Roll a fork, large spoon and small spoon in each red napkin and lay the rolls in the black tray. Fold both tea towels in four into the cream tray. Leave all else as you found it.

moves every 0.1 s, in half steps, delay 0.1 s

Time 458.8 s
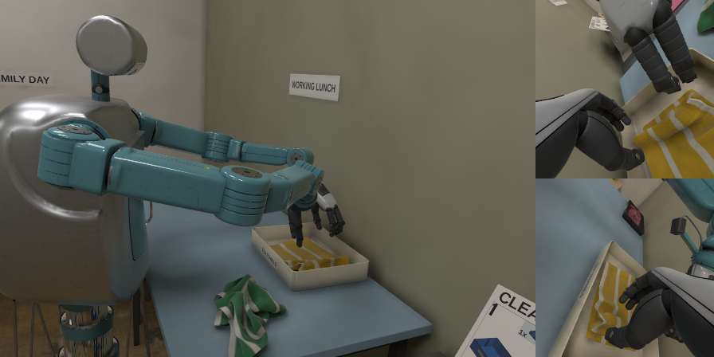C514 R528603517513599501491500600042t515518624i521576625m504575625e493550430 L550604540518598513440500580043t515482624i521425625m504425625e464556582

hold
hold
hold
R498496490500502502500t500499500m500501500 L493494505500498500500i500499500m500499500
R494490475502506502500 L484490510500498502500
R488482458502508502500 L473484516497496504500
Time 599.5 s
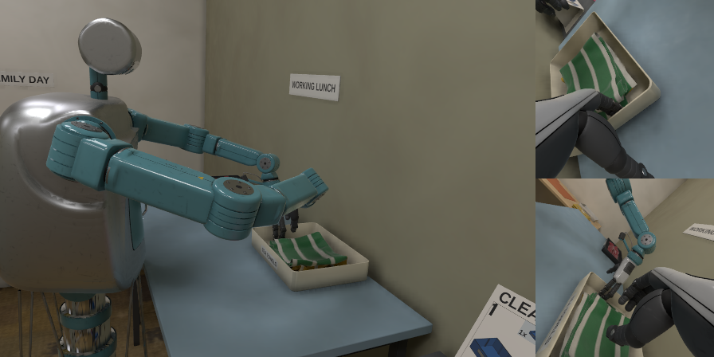C514 R524596528504594535483466592036t515521624i521573625m504572625e489556431 L510624588489594533452466581096t515512623i522394624m504393625e440554613

L498502500
hold
hold
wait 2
L500502500
hold
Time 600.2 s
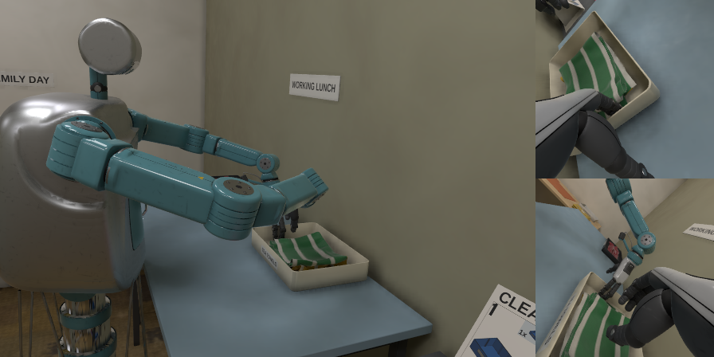C514 R524596528504594535483466592036t515521624i521573625m504572625e489556431 L510624588488594532451466581096t515512623i522394624m504393625e440555613

hold
hold
hold
L500502500
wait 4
L500502500
hold
hold
hold
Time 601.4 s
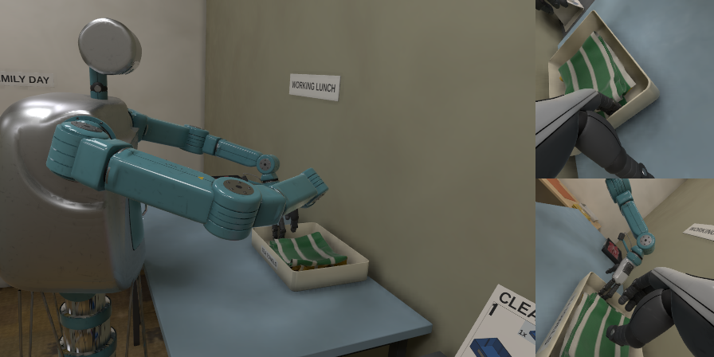C514 R524596528504594535483466592036t515521624i521573625m504572625e489556431 L510625588488594532451466581096t515512623i522394624m504393625e440555612

L500502502
hold
L500502500
hold
L500502500500500500500
hold
hold
L500504500
Lm500500501
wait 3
L500508502m500499500
L500510502
Lm500498500
L497510503503500503500
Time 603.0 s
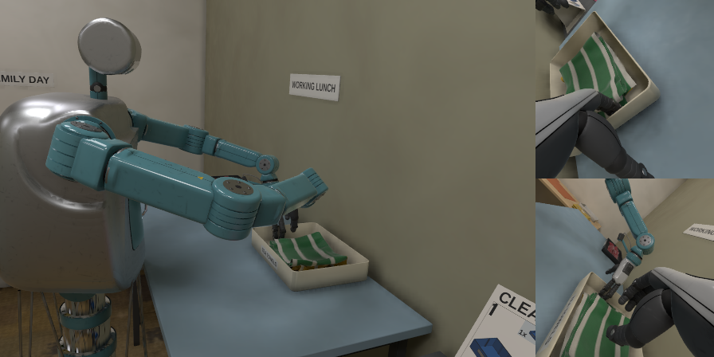C514 R524596528504594535483466592036t515521624i521573625m504572625e489556431 L510625588489594531451468581096t515512623i522394624m504395626e439555613

Lm500497500
hold
Lm500497500
hold
L499514504503500505500m500497500
L499516504505500505500
L497518503
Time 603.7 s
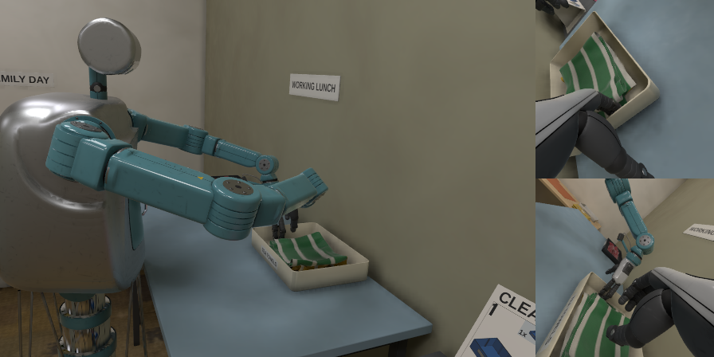C514 R524596528504594535483466592036t515521624i521573625m504572625e489556431 L510625588489594531451468581096t515512623i522394624m505395625e440556612

Lm499496500
Li499500500m499495500
hold
Lm499494500
Li500499500
L497520505507500508500
L497524505508500508500m499493500
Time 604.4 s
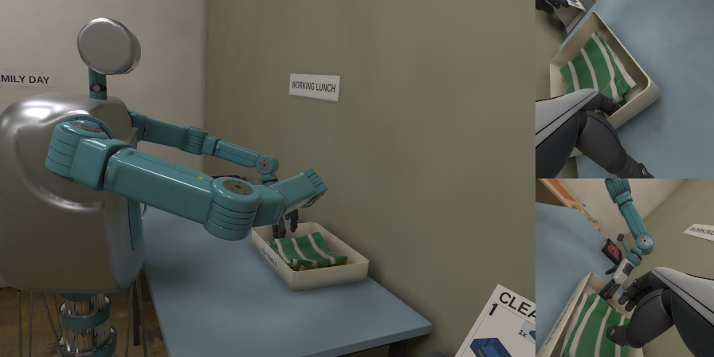C514 R524596528504594535483466592036t515521624i521573625m504572625e489556431 L510625588490594531451468581096t515512623i521395624m504395625e439556612

L494526507508500508500
L494526507
Lm499492500
hold
Li500498499m499491500
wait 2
Li501497499m499490500
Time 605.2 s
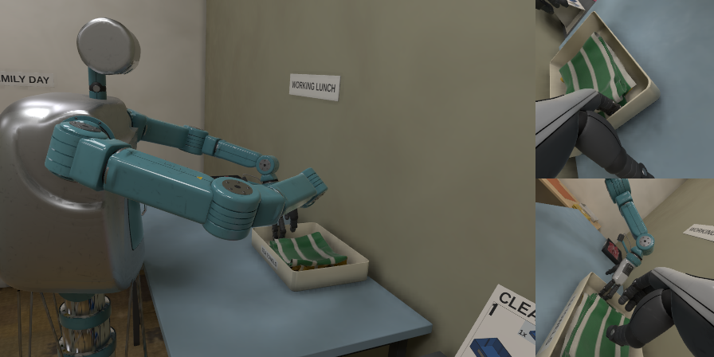C514 R523596528504594535483466592036t515521624i521573625m504572625e489556431 L510625588489594531451468581096t515512623i521396625m504396625e440556612

Li501496499
Lm499489500
hold
Lm499489500
Li500501500
hold
Lm499488499
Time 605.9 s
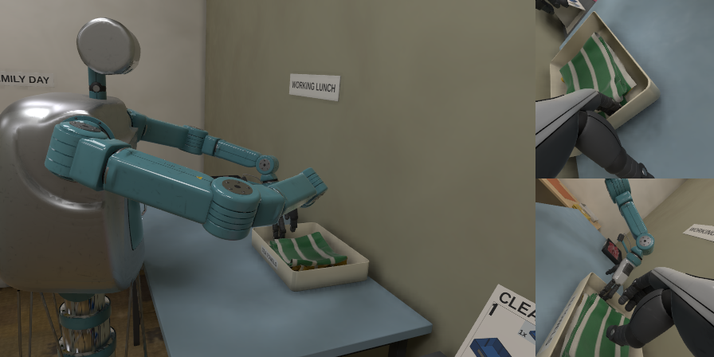C514 R523596528504594535482466592036t515521624i521573625m504572625e489556431 L510625588490594531451468581096t515512623i522393624m504395626e440556612

hold
Lm499488498
hold
Lm500488498
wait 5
Lm501488498
hold
hold
L493526505
L493526505510500510500
L493526505510500512500m501489499
L493526505m501490499
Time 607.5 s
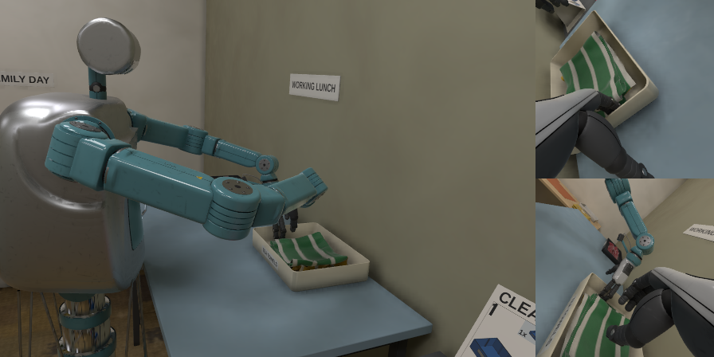C514 R524596528504594535483466592036t515521624i521573625m504572625e489556431 L510625588490594532451467581096t515512623i522394624m504392625e439556612

Lm501491499
hold
hold
Lm501492500
hold
Lm501493500
Lm501493500
hold
hold
Lm501494500
hold
Lm501494501
hold
Lm501495501
hold
Lm502495500
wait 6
Lm501496500
hold
Lm501496501
hold
hold
Lm501496501
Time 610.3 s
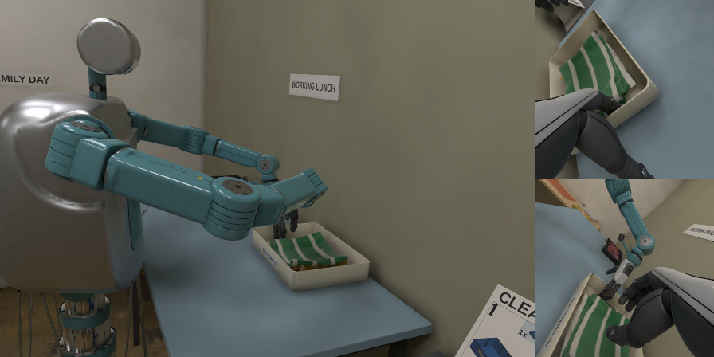C514 R524596528504594535483466592036t515521624i521573625m504572625e489556431 L510625588489594532451467580096t515512623i522394624m504393625e440555612

hold
hold
L492524507m502496501
L492522507e513498488
L492518507m502497501e510494490
L492516507
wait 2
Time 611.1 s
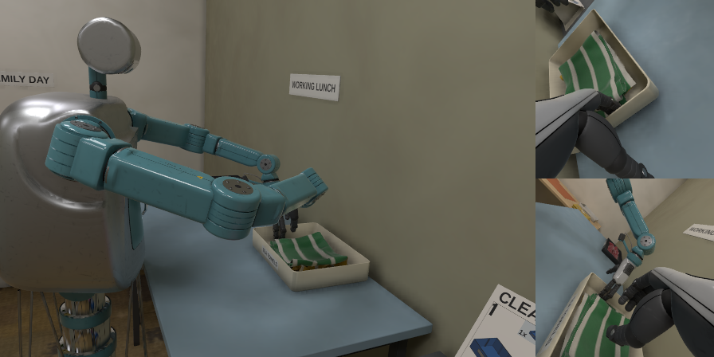C514 R524596528504594535483466592036t515521624i521573625m504572625e489556431 L510625589488594533451466580096t515512623i522394624m504392626e440554612

Lm501499500
Lm501500500
hold
Lm501501501
hold
hold
Lm502502501
hold
hold
L493516505m501502502
hold
Lm501502502
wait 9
L492514507
L493510505m502502501
L495506505
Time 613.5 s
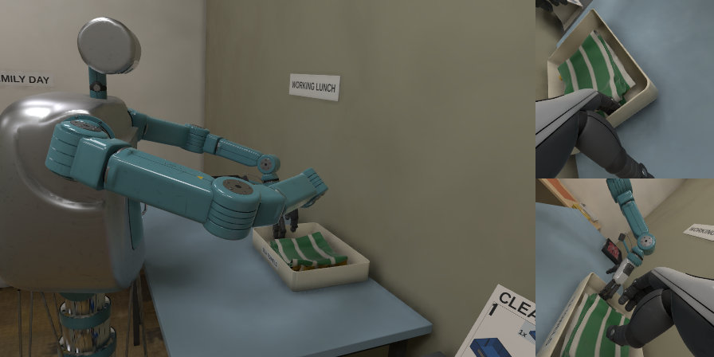C514 R524596528504594535483466592036t515521624i521573625m504572625e489556431 L510625588487593533452465580096t515512623i522394624m504394625e441554612

L497502505
L497502503
hold
Lm500501500
Lm499500500
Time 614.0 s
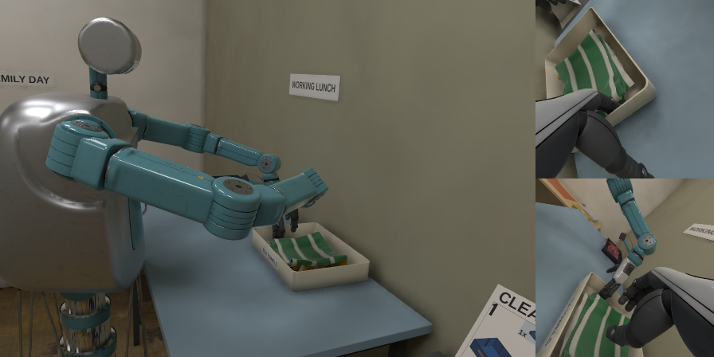C514 R524596528504594535483466592036t515521624i521573625m504572625e489556431 L509624589486593535452463580096t515512623i522394624m505395626e441554612

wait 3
L498504500m499499500
L497504495
L495504493
L496504491
L496504491
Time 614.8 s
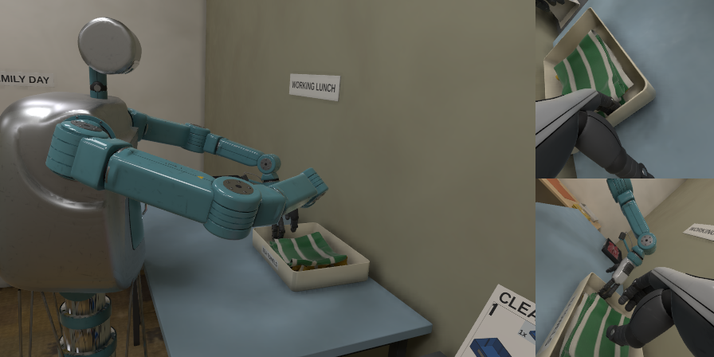C514 R524596528504594535483466592036t515521624i521573625m504572625e489556431 L509624588485593535452462579096t515512623i522394624m503395626e441554612

L494504489m501498499
L494504489
L494504489m501497499
L494502490m501497500
L494502490
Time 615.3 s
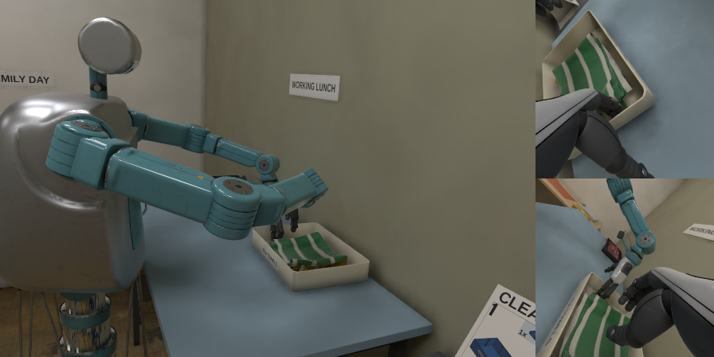C514 R524596528504594535483466592036t515521624i521573625m504572625e489556431 L508625585485592535452462579096t515512623i522394624m504395625e441554612

L496502491m501497500
L497504493m501497500
hold
L498504498
hold
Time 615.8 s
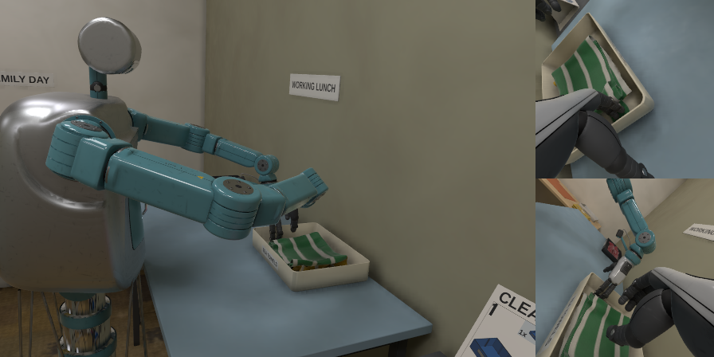C514 R524596528504594535483466592036t515521624i521573625m504572625e489556431 L507624584485593535452463579096t515512623i522394624m504394625e441554612

L498504500
hold
hold
Lm501497500
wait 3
L497504497
L495504497
L493504494
L491504494m500498500
L491504494
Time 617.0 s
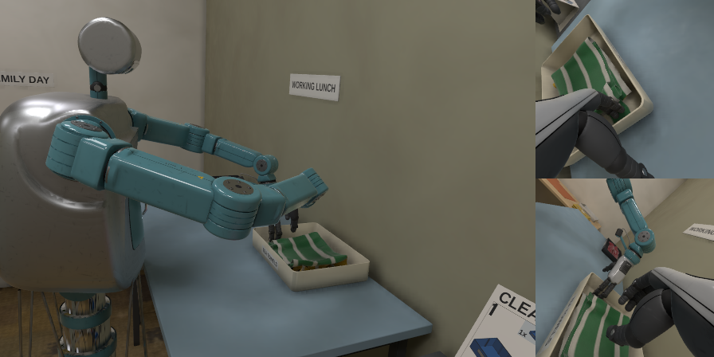C514 R524596528504594535483466592036t515521624i521573625m504572625e489556431 L506624583485593535452463579096t515512623i522394624m504393625e440554612

L491504494
L491504494
L493504496
L495504497
hold
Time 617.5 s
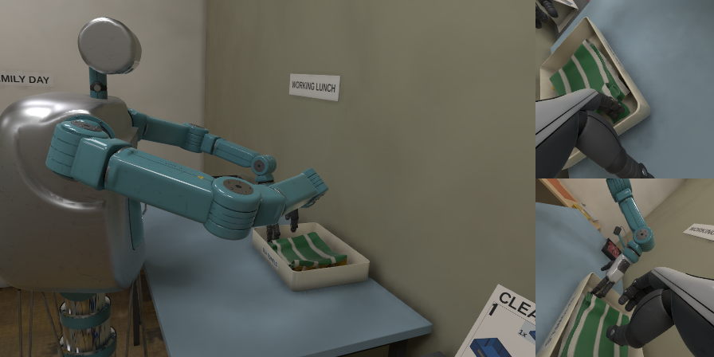C514 R524596528504594535483466592036t515521624i521573625m504572625e489556431 L504624581485593535452463579096t515512623i522394624m504393625e439554613

L498500500m501499500
L498494502
L497486503
L499478506m501501500
L499470506m500501500
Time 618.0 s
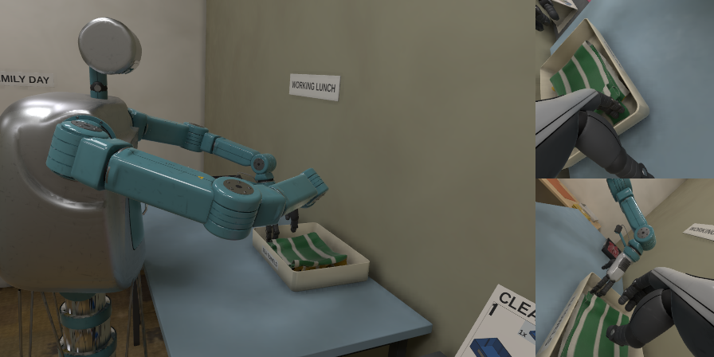C514 R524596528504594535483466592036t515521624i521573625m504572625e489556431 L504622582485592535453462579096t515512623i522394624m505392625e439553614

L501466506
L503462505
L505458505
L510460502
L512462501
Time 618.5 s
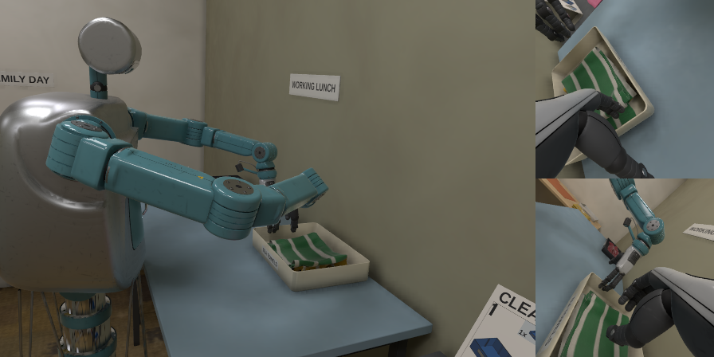C514 R524596528504594535483466592036t515521624i521573625m504572625e489556431 L505612583485592535453462579096t515512623i522394624m505393625e439548615

L515468497e511480494
L515474497
L509486498
hold
L500500500
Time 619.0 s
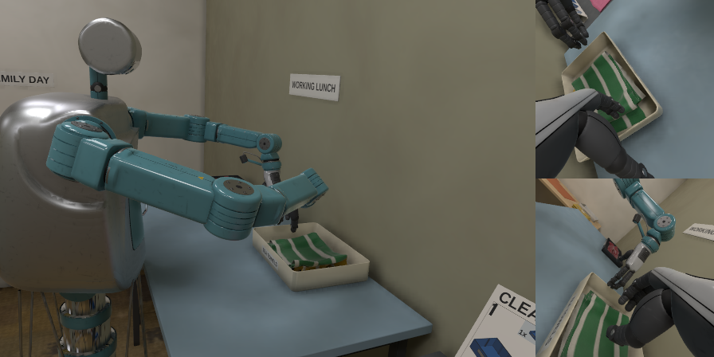C514 R524596528504594535483466592036t515521624i521573625m504572625e489556431 L507606583485592535453462579096t515512623i522394624m504393625e441545614

hold
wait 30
B498507500
B495518500
B493526500
B494523500
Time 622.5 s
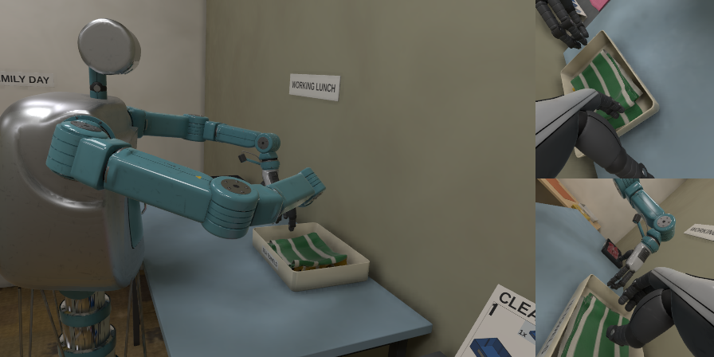C514 R522596532504593535483466592036t515521624i521573625m504572625e487556434 L505606587485592536453461579096t515512623i522394624m504393625e439545617

hold
hold
hold
hold
hold
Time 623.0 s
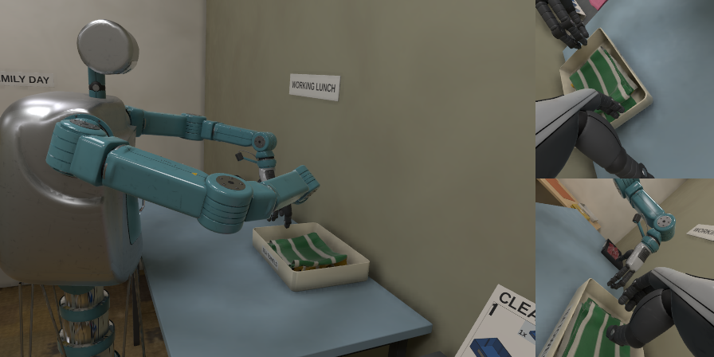C514 R520596536504594535483466592036t515521624i521573625m504572625e485556439 L503606591485592536453462579096t515512623i522394624m504393625e437545622

hold
hold
hold
hold
hold
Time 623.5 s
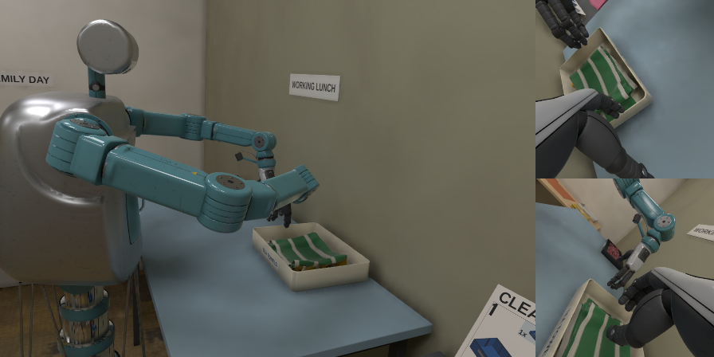C514 R520596537504594535483466592036t515521624i521573625m504572625e485556439 L503606591485592535453462579096t515512623i522394624m504393625e437545622

hold
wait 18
R499500504t500502500i500498500m500498500 L504498499t500491502i500509502m500504500
R498502508498500500500t500504499i500499500m500499500 L510498500498500498500t500486502i500515502m500510500
R499504514496500499500t501512498i500494499m500497499 L516496500499500494500t500484501i500516501m500512500
R500506518496500499500t500500501i500501500m500501500 L521496498499502494500t500488500i500512500m500512500
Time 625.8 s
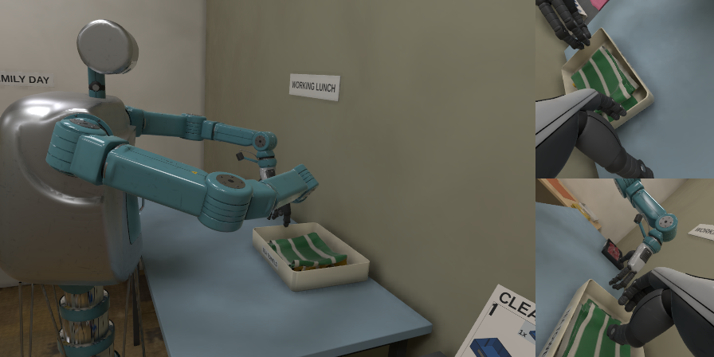C514 R519596538504594534483467593033t515524624i521572625m504571625e485556440 L505606591486593535452463579085t515502625i521405626m505400625e437545622

R499506522494500499500t500506499i500496500m500497500 L529494496498502491500t500490500i500511500m500512500
R496508526492498498500t499495501i500501501m500500501 L534494495498502491500t500488500i500512500m500512500
R496510526492498498500 L534496493498502489500t500487500i500512500m500512500
R496510528494500499500 L535498491498502489500t500489500i500512500m500512500
R498510528494500499500 L535498491498502489500t500491500i500505500m499512500
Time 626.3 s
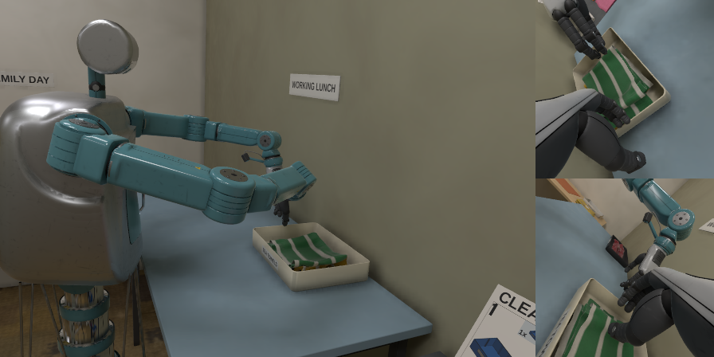C514 R519599544505596529481473594030t515525624i521570625m504570625e486555447 L513605590494594534451468581048t515484625i521424625m505418625e440546619

R498510528494500499500 L535498491496502489500t500498500i500504500m499505500
R498512526494500499500 L535498491496500489500t500497500m500505500
R496512526494498499500 L534500487496502489500t500498499i500504499m500501499
R496512526495498497500 L534500485498502489500t501489498i499508499m500504499
R496512526495500497500 L534502485498502489500t500498500i500501500m500501500
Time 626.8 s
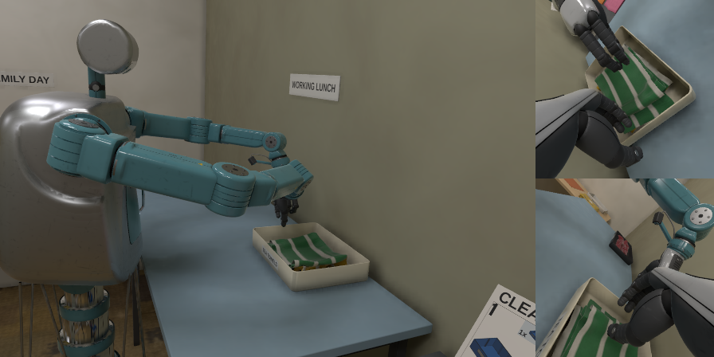C514 R518602551506597523480478596031t515524624i521570625m504570625e485554458 L523604586504595531449475582030t515476624i521432625m504428625e444547614

R496512526494500499500 L532502485496500489500t501492498i500504499m500503499
R496514526494498499500 L530504484496500489500t500504501i500496501m500500501
R497516524 L530504484496500491500
R497518524496500499500 L531506480496500491500i500496501
R497518522494500499500 L529508480496500491500
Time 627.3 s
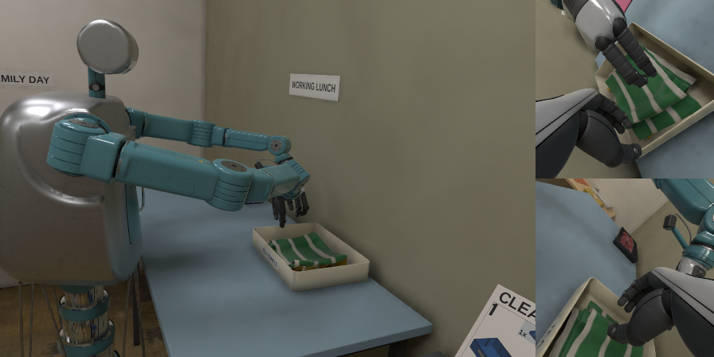C514 R517606558507598519479483596031t515524624i521570625m504570625e484555467 L532606582512595528447483583031t515476624i521430626m504429626e447550609

R497518522 L529510480496500491500
R497520522497500497500 L527512481496500491500
R496520520 L525514479496500491500
R496522518 L523518478496500491500
R497524516498500500500 L521522480496500491500
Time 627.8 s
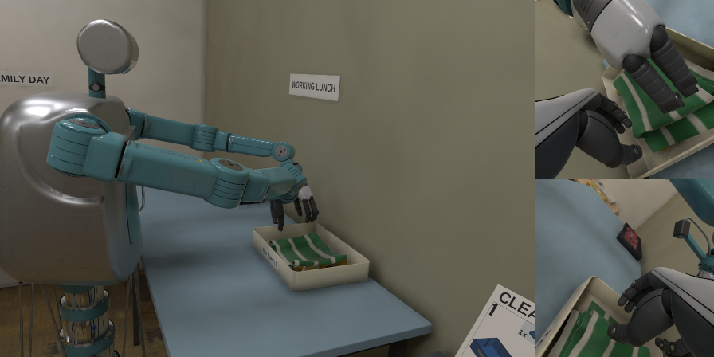C514 R516611562508598516479486597031t515524624i521570625m504570625e481556473 L539608577519595524446489584032t515476624i521430626m504429626e450552604

R497526514 L518526483495500493500
R498526510498500500500 L515530487495500495500
R499526506498500498500 L508534490495500497500
R499526504 L506536493497500497500
R500524502 L503532497
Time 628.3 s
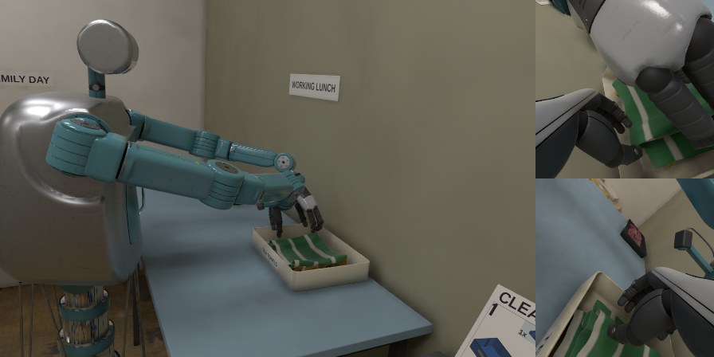C514 R516618565509599515479488597031t515524624i521570625m504570625e478559480 L543616573524595520446496584032t515476624i521430626m504429626e451557598

R500520500 L500526500
R500516500 L500520500
R500512502 L500514498
L500508500
hold
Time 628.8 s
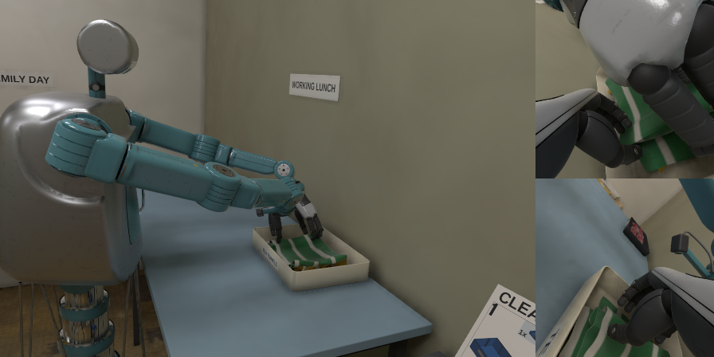C514 R516622565509599514479488597031t515524624i521570625m504570625e476561482 L543622573524595520446496584032t515476624i521430626m504429626e452560595

hold
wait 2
R500502500 L500500500
L500502500
R500504500 L500504500
R500506500 L500506500
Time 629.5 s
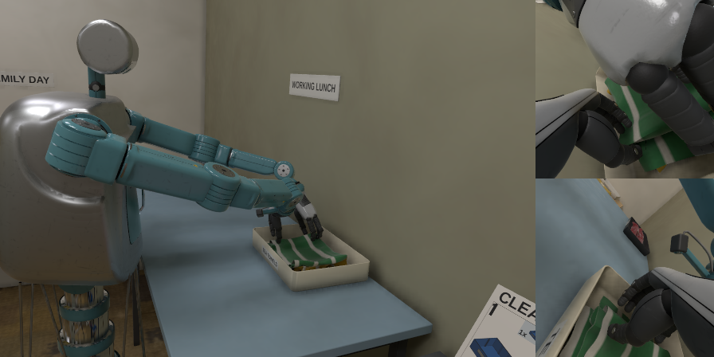C514 R516622565509599514479488597031t515524624i521570625m504570625e476561483 L543622573524595520446496584032t515476624i521430626m504429626e452560595

R500508498 L500508500
R500510498 L500510500
R500510500 L500510500
R500510500 L500508500
R500510500 L500508500
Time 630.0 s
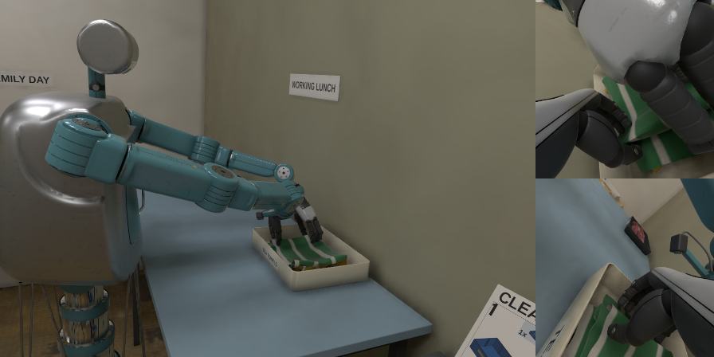C514 R516625565509599515479488597031t515524624i521570625m504570625e474562484 L543625573524595520446496584032t515476624i521430626m504429626e452562594

R500508500 L500506500
R500506500 L500506500
hold
hold
hold
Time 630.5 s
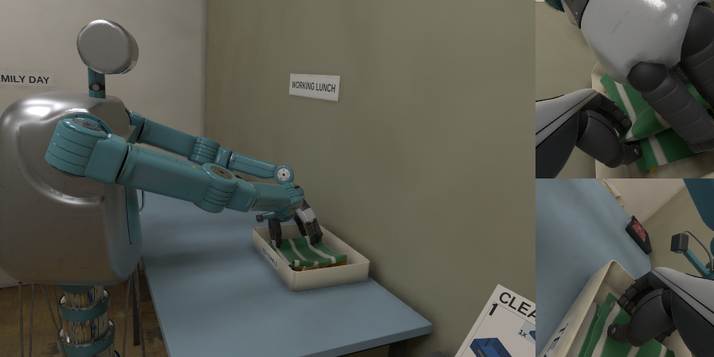C514 R516626565509599514479488597031t515524624i521570625m504570625e474562485 L543626573524595520446496584032t515476624i521430626m504429626e452562593

R502500498498500500500t500505500i500495500m500495500 Lt500494500i500506500m500506500
R502502498 L500502498
R503502497496500499500t500505500i500495500m500495500 L501502496498500500500i500506500m500506500
R501502494494500499500t500504500i500495500m500494500 L503502495t500495500i500506500m500506500
R501502494495500497500t500504500i500495500 L503502495498500498500i500506500m500506500
R503504495495500497500t500504500i500495500m500494500 L503502495t500496500i500507500m500506500
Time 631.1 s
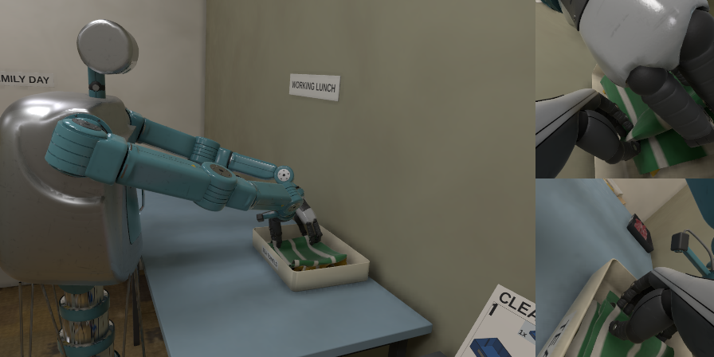C514 R516626564510599512479491597020t515529624i521564625m504564626e473562486 L543626572525595519446497584019t516470625i521437626m504436626e452562593

R504504493494500499500t500504500i500495500m500494500 L501502494498500500500t500495500i500507500m500506500
R501500494494500499500t500504500i500495500m500494500 L501500494t499495500i500507500m500506500
R504500493494500499500t500504500i500494500m500494500 L501502494498500500500t499495500i500508499m500506499
R503500495495500497500t500505500i500494500m500494500 L504502493t500494499i500508498m500506499
R501500496t500505500i500494500m500494500 L503502495498500500500t500493500i500508498m500506500
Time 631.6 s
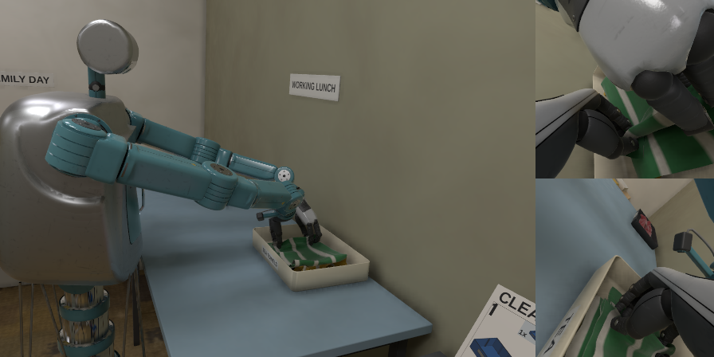C514 R517627562512599507478496598006t515535624i521557626m504555626e474561486 L544626571526595518446499584005t515465625i521445627m504445626e452563592

R501502494498500500500t500505500i500493499m500494499 L503500497t500497499m500506500
R503502497498500500500t500506500i500492498m500494499 L500500498t500495499i499504499m500502499
R500500500t500508499 Lt501483495i498511496m501506497
Rt501513496i499491497m501494497 Lt502473490i498516493m501508495
Rt502524491i498485494m501491495 Lt504467486i498521490m501511494
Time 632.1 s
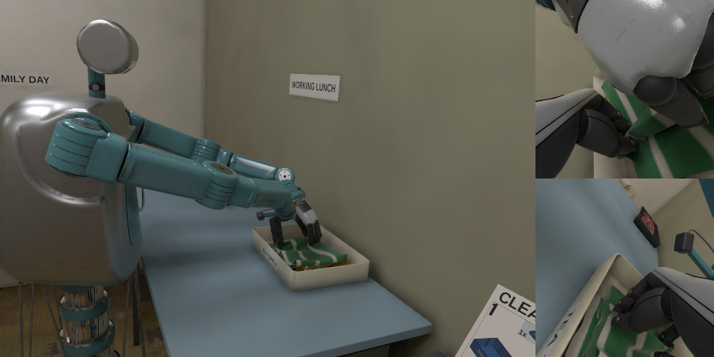C514 R517627562513599505478498598000t515537626i522551626m503550627e474561485 L544626570526595517446500584001t515465626i521448626m504449626e453563591

Rt504531486i497479490m501488493
hold
Ri495483492
Rt504530487i497482491
hold
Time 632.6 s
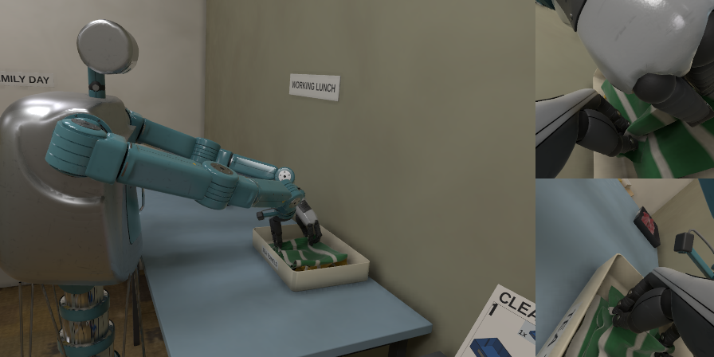C514 R517627562513599505478498598000t515539625i522549625m507550626e474561485 L544626570526595517446500584000t515464625i520448626m504449626e453563591

hold
R497500503
R495498505
R490496506
R488496510e505492495
R487498512
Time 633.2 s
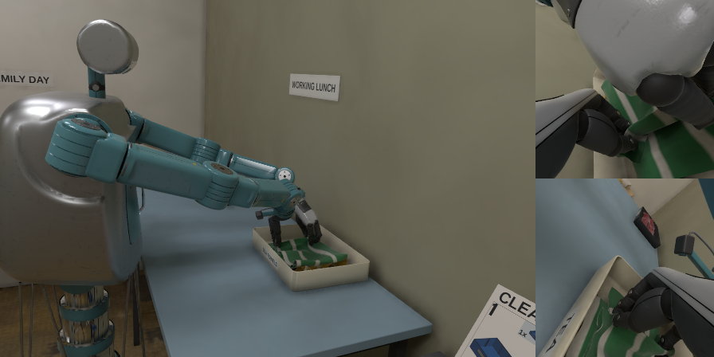C514 R516626562513599505478498598000t514539625i521549625m507550626e475561484 L544626570526595517446500584000t515464626i520448626m504449626e453563591

R487500512
R490500510
R490500508
R492502507
hold
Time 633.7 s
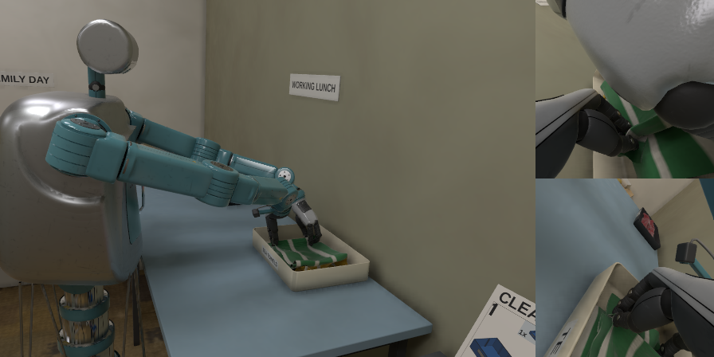C514 R514626565513599505478498598000t514539625i521549625m507550626e475559485 L544627569526595517446499584000t515464626i520448626m504450626e452563591

hold
hold
R496500499
R496500499500500502500t503523490i498487494m498492495
R497500497t502504496i500504499m498506498
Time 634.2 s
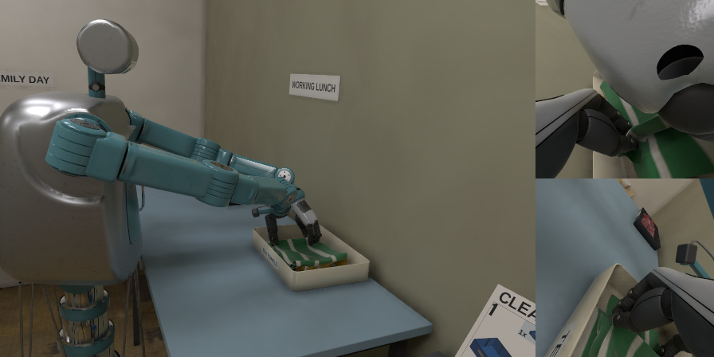C514 R514626565513599505478498598000t514539625i521549625m506550626e475559485 L544627570526595517446499584000t515464626i520448626m504450626e452563591

R499498496499500504500t501486499i500519501m498517499
Rt502481500i500522501m500521500
R503496497500500502500t502479501i500521500m500519500
R503496497500500502500t500489500i500510499m500510500
R505496495498500502500t500497500i500503499m500503500
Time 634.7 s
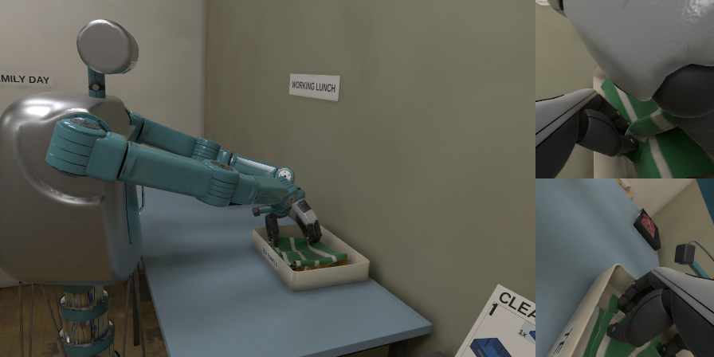C514 R514625564511599504478499598036t515521624i521572626m504572625e475559485 L544626570526595517446500584000t515464626i520448626m504450626e453563591

R505498497498500502500
R505498497
R502498498500500502500
R503498497
hold
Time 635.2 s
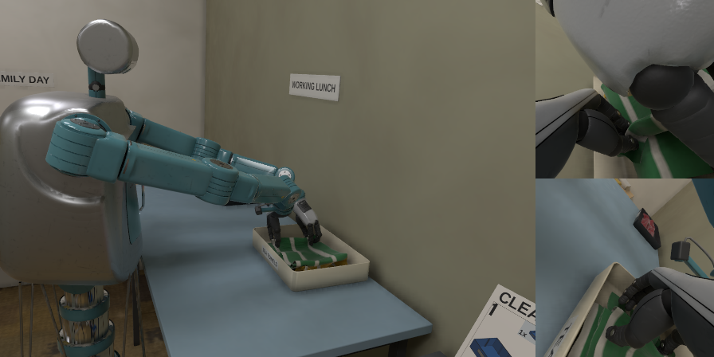C514 R515624563510599503478499598039t515520624i521574625m504573626e474558486 L544626570526595517446500584000t515464626i520448626m504450626e453563591

hold
R502500500
hold
hold
hold
